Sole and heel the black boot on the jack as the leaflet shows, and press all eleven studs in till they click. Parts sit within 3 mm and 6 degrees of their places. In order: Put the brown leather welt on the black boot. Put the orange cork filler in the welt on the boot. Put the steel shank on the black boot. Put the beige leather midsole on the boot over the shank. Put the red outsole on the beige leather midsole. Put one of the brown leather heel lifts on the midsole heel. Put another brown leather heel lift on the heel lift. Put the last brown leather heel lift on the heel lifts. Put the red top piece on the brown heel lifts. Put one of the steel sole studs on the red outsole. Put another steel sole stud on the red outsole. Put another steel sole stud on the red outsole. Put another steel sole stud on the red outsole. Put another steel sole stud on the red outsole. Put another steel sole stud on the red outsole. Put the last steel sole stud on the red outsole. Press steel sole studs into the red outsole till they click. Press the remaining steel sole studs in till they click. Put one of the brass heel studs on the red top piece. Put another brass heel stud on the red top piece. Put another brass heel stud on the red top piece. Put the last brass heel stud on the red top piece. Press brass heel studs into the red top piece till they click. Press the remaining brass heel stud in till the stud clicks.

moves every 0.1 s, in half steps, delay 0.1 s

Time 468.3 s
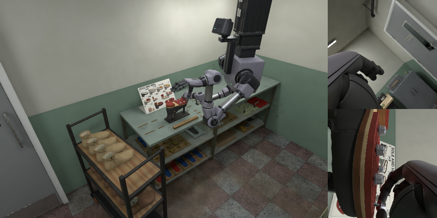C533 R546761712484552584403475497004t515532608i522556610m505544568r488542560l473539554e656723682 L519643509439575474576564508096t515512623i526395624m505394625r484394622l460398603e572701524

R502502496
R500502497
R500500500
hold
hold
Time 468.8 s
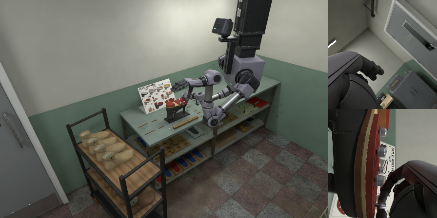C533 R546762711484552584403475497004t515532608i522556610m505544568r488542560l473539554e656723681 L519643509439575474576564508096t515512623i526395624m505394625r484394622l460398603e572701524

hold
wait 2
Rt502503499
Rt501501499i500499499
Rt499500500i500501500
Rt499500500
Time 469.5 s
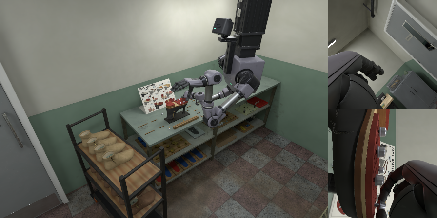C533 R546762711484552584403475497004t516531608i522557610m505544568r488542560l473539554e656723681 L519643509439575474576564508096t515512623i526395624m505394625r484394622l460398603e572701524

Rt500499500i500501500
Ri500501500
Rt500498500i500502500
Rt500495500i500506500m500500501r500500501
Rt500493500i501509500m500499503r500499503l500499503
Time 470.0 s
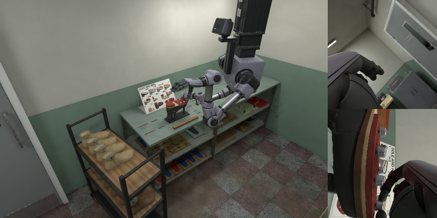C533 R546762711484552584403475497007t515530609i522559610m505544568r488542560l473539554e656723681 L519643509439575474576564508096t515512623i526395624m505394625r484394622l460398603e572701524

Rm500499505r500499504l500499504
Rt500499500r500499504
Rm500500503r500499503l500500502
Rm500500502
Rr500500501l500500501
hold
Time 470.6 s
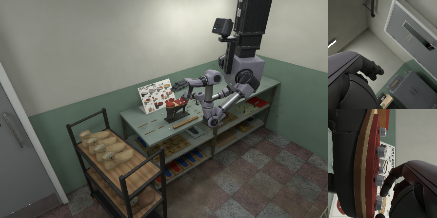C533 R546762711484552584403475497015t515525608i523567610m505543574r489540565l473538559e656723681 L519643509439575474576564508096t515512623i526395624m505394625r484394622l460398603e572701524

R502496499
R500490497
R503476498
R507462502
R509458508
R508462514
